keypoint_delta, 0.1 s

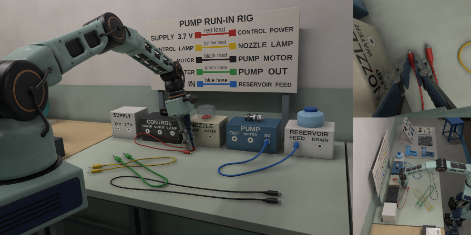R 26 394 1118, 19 97 -13, -55 0 -84, 12. Base. Camera 416, -2 25 97, 100 6 0

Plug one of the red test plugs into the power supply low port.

R504500498493500491506500510 B499503500
